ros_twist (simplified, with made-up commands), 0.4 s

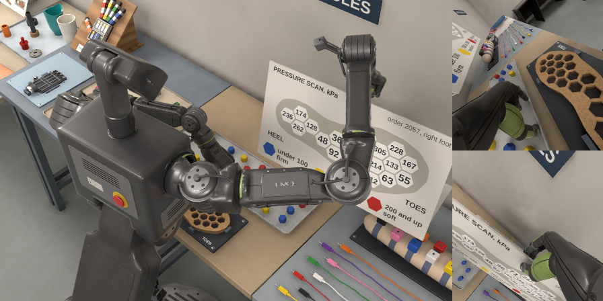R 466 -374 420, -19 0 -98, 98 1 -19, 0, tips 15 37 124, 23 51 124, 7 50 125, -10 43 56, -22 42 51. L 326 -23 23, 0 0 -100, 13 99 0, 37, tips 15 -11 124, 15 -83 125, 6 -44 75, -10 -40 66, -21 -39 59. Base. Camera -578 -789 1373, 55 44 -71, 59 -80 -4

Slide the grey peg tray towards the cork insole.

right_twist: {linear: {x: 0.122, y: 0.182, z: 0.001}, angular: {x: 0.00, y: 0.00, z: 0.00}}
right_gripper: {position: 0.000}
right_thumb: {thumb_x: 0.000, thumb_y: 0.000, thumb_z: 0.000}
right_index: {index_x: 0.000, index_y: 0.000, index_z: 0.000}
right_middle: {middle_x: 0.000, middle_y: 0.000, middle_z: 0.000}
right_ring: {ring_x: 0.000, ring_y: 0.000, ring_z: 0.000}
right_little: {little_x: 0.000, little_y: 0.000, little_z: 0.000}
left_twist: {linear: {x: -0.016, y: 0.002, z: 0.000}, angular: {x: 0.00, y: 0.00, z: 0.00}}
left_gripper: {position: 0.037}
left_thumb: {thumb_x: 0.000, thumb_y: 0.000, thumb_z: 0.000}
left_index: {index_x: 0.002, index_y: 0.001, index_z: 0.002}
left_middle: {middle_x: 0.000, middle_y: 0.000, middle_z: 0.000}
left_ring: {ring_x: 0.000, ring_y: 0.000, ring_z: 0.000}
left_little: {little_x: 0.000, little_y: 0.000, little_z: 0.000}
cmd_vel: {linear: {x: 0.000, y: 0.000}, angular: {z: 0.000}}
